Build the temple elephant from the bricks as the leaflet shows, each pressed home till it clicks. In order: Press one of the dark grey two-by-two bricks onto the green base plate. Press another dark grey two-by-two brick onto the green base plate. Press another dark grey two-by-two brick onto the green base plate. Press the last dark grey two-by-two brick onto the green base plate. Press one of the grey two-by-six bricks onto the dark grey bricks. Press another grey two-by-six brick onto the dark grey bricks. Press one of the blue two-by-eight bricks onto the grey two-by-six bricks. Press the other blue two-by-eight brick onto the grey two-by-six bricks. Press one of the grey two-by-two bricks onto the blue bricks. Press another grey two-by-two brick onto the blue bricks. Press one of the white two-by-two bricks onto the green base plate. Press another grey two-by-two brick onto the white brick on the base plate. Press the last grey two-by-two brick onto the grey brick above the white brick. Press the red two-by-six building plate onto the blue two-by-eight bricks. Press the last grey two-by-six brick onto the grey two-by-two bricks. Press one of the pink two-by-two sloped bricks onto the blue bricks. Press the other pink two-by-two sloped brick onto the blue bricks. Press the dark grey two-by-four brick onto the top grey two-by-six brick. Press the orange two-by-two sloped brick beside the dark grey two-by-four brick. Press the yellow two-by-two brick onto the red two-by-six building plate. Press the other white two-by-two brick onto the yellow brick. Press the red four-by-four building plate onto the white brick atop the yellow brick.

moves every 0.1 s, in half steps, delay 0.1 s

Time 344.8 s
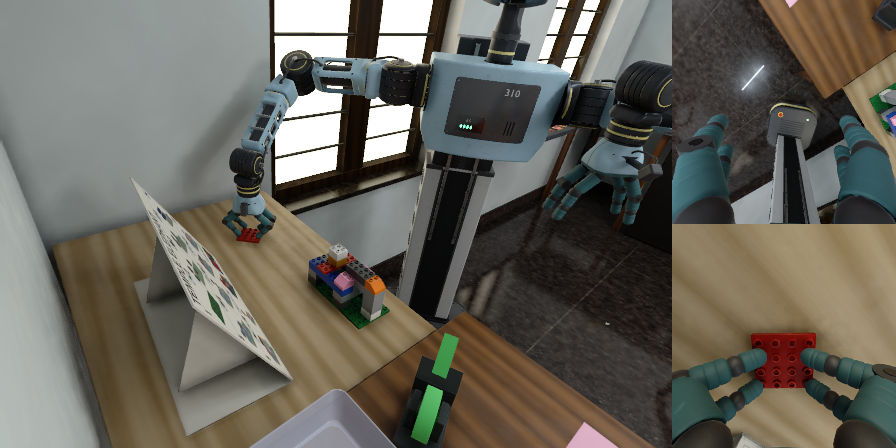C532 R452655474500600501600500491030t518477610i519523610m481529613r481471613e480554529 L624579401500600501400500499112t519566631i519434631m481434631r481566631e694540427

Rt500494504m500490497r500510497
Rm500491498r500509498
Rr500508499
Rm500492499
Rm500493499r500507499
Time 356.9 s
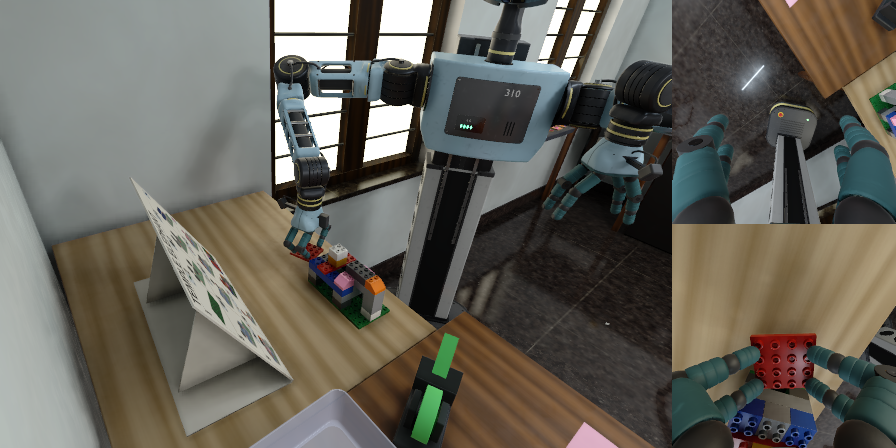C532 R494643446500600500546500589041t519471614i519528614m481529614r481471614e477554512 L624579401500600501400500499112t519566631i519434631m481434631r481566631e694540427

R525404479500408500500t500510496i500485493m500485493r500515493
R538416467500406500500
R551430456500404500500t500511495i500484492m500483492r500516492
R563448447500408500500
R569466438500414500500e502494415 Le500502500
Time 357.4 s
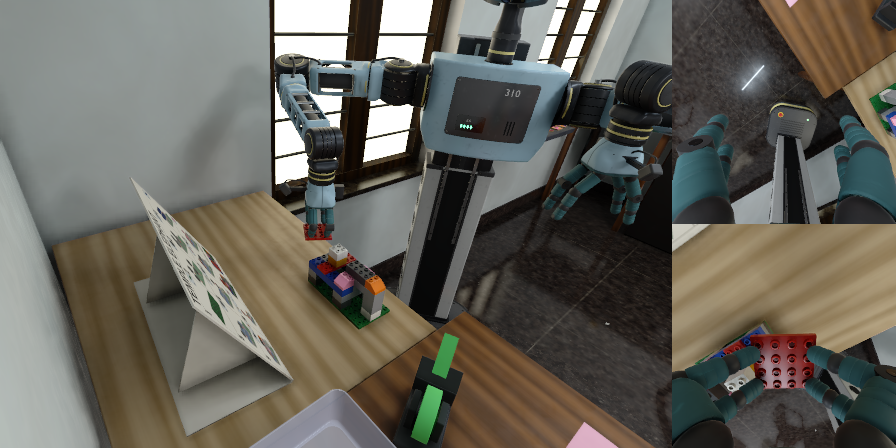C532 R501625440500600499478501598041t519471614i519528614m481529614r481471614e477553512 L624579401500600501400500499112t519566631i519434631m481434631r481566631e694540427

R565486441500430500500
R551506455500450500500
R534520475500468500500
R518526490
R508522498
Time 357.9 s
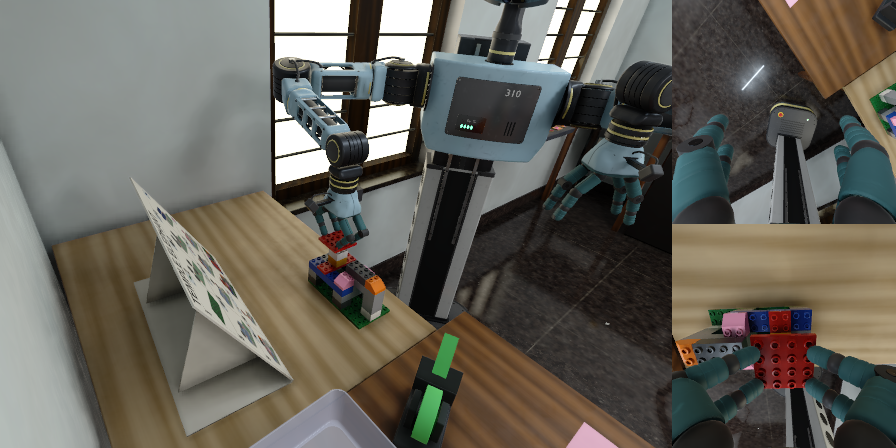C532 R512624429500600500439500579041t519471614i519528614m481529614r481471614e478552496 L624579401500600501400500499112t519566631i519434631m481434631r481566631e694540427

hold
R501504502
hold
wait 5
R502496499500502500500
R502498499
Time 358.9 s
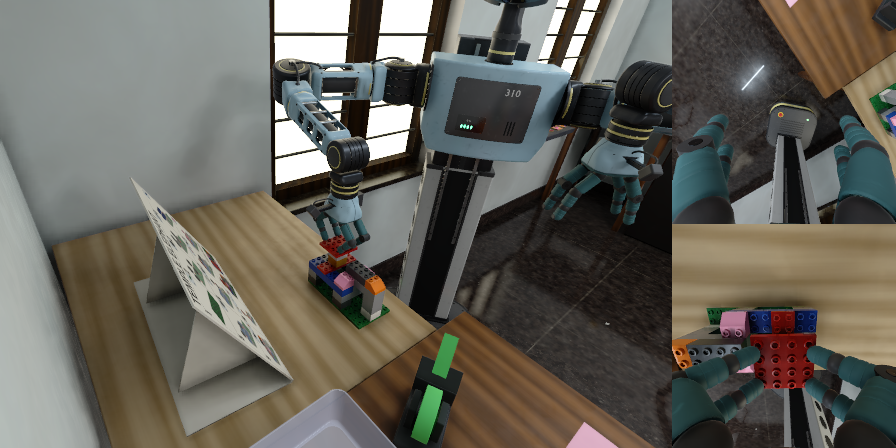C532 R513627429500600500438500578041t519471614i519528614m481529614r481471614e478553495 L624579401500600501400500499112t519566631i519434631m481434631r481566631e694540427

hold
R501502502
R501504502
hold
hold
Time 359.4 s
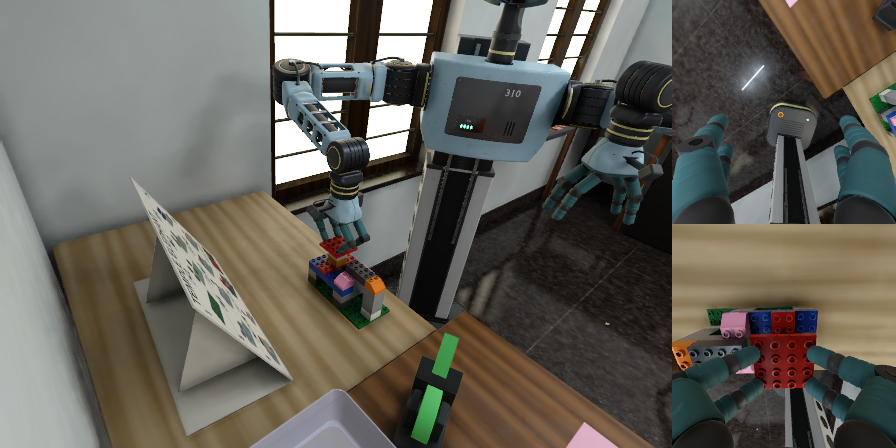C532 R513627428500600500439500579041t519471614i519528614m481529614r481471614e478553495 L624579401500600501400500499112t519566631i519434631m481434631r481566631e694540427

hold
R503504501
R503508501
R503510501
R501512502
R501516502
R501516502
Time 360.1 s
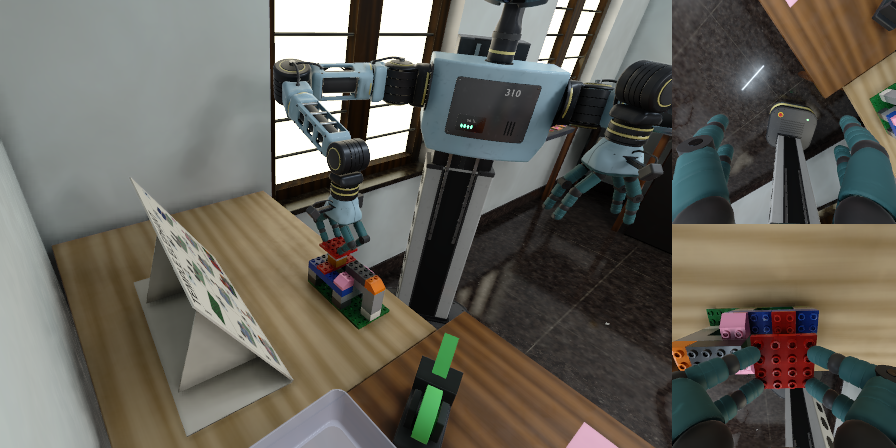C532 R513628428500600499439500579041t519471614i519529614m481529614r481472614e478553494 L624579401500600500400500499112t519566631i519434631m481434631r481566631e694540427

R501514502
hold
hold
R501506502t500505498i500491497m500491497r500508497
R501500502498500501500t500500501i500500501m500500501r500500501
R501498502t500496503i500504503m500504503r500496503
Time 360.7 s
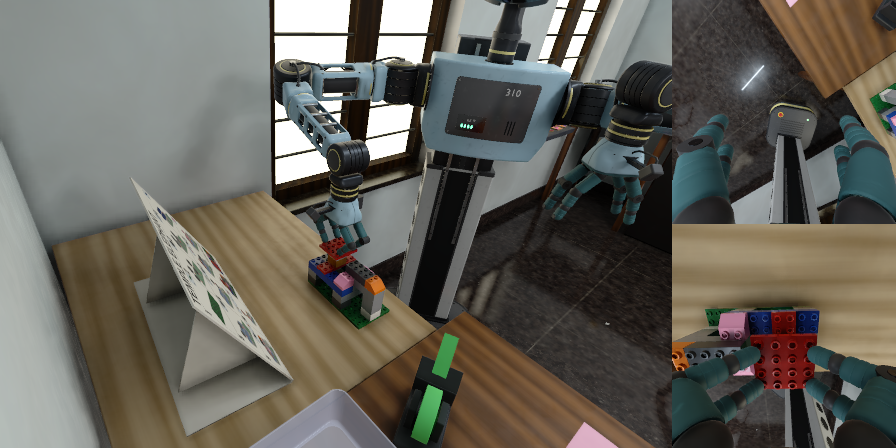C532 R513628428500600500438500579041t519471614i519529614m481530614r481472613e478553494 L624579401500600500400500499112t519566631i519434631m481434631r481566631e694540427

Rt500493506i500507506m500507506r500493506
R501498502t500492506i500508506m500508506r500492506
hold
Rm500504503
R503498501
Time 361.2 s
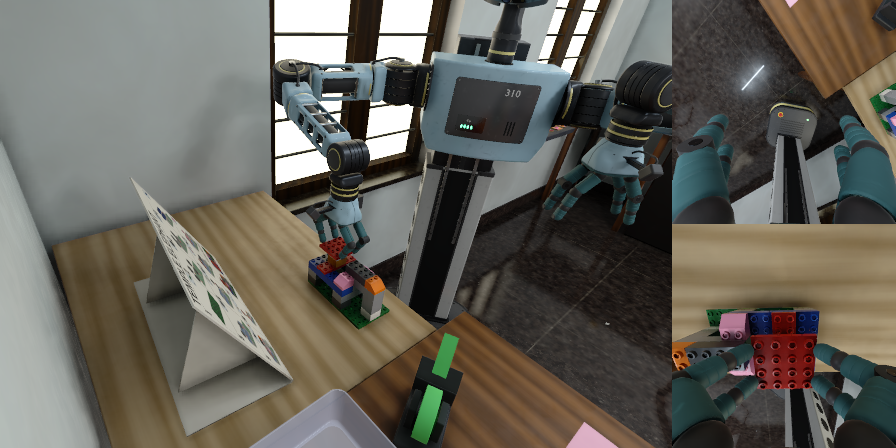C532 R512628428500600499438501579057t519463620i519536620m481537619r481464619e478553495 L624579401500600501400500499112t519566631i519434631m481434631r481566631e694540427

R503496501m500500501
R503490501m500499499
R501480502m500499499r500499500
R501470504
R503460516
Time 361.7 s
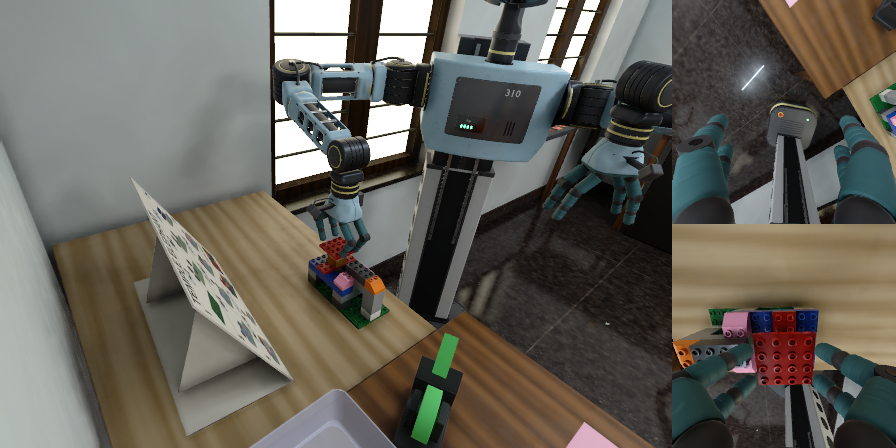C532 R513626428500600499438501579059t519463620i519537620m481538620r481463620e478553495 L624579401500600501400500499112t519566631i519434631m481434631r481566631e694540427

R508450531t500499500
R516442558
R522436581i500501500
R523436593
R524440595
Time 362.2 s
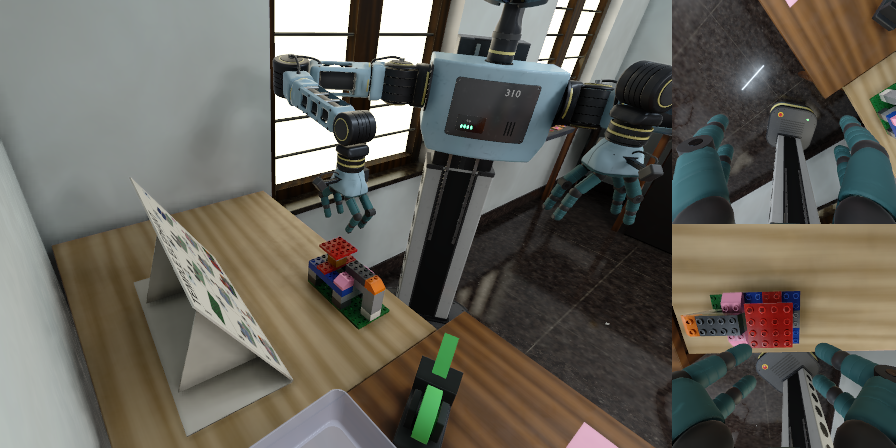C532 R515615437500600498439501579059t519462620i519538620m481538620r481463620e477551504 L624579401500600501400500499112t519566631i519434631m481434631r481566631e694540427

R521454579
R515466560
R509482535
hold
hold
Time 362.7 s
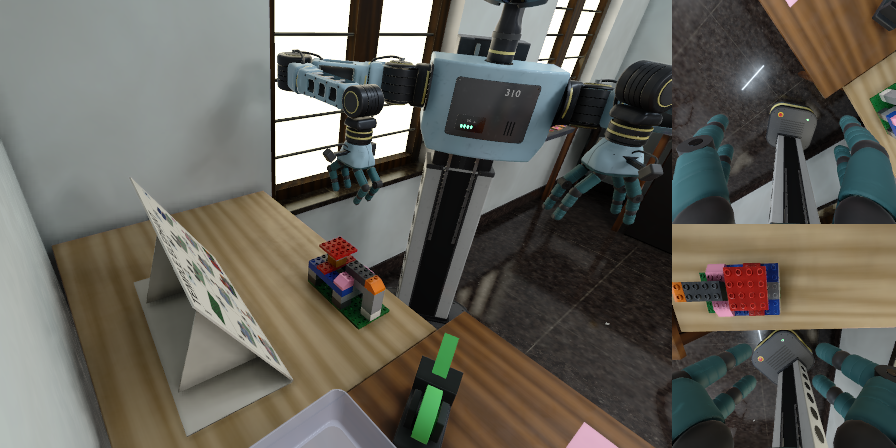C532 R519606452499600498439501579060t519462620i519538620m481538620r481463620e477551517 L624579401500600501400500499112t519566631i519434631m481434631r481566631e694540427

hold
hold
hold
hold
hold
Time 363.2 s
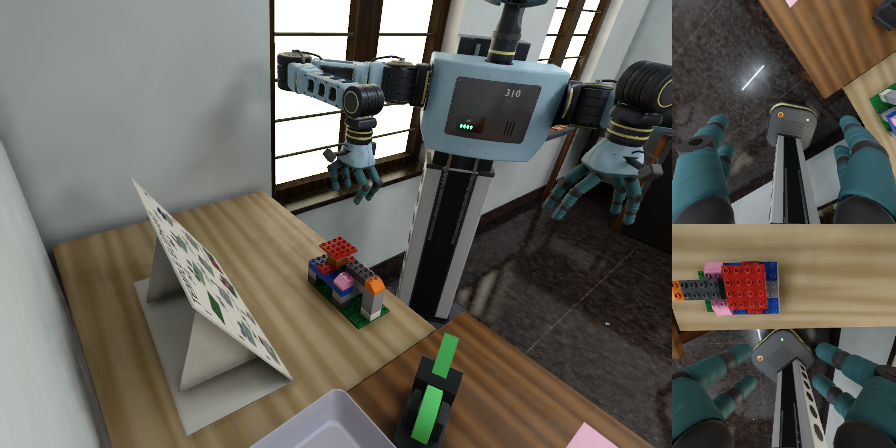C532 R519606453500600499438501579060t519462620i519538620m481538620r481463620e477551517 L624579401500600501400500499112t519566631i519434631m481434631r481566631e694540427

hold
hold
hold
hold
hold
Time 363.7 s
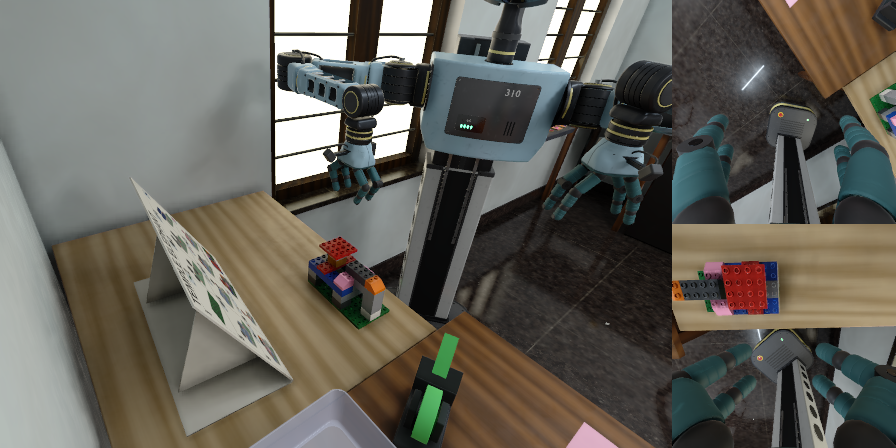C532 R519606453500600499438501579060t519462620i519538620m481538620r481463620e477551517 L624579401500600501400500499112t519566631i519434631m481434631r481566631e694540427

done
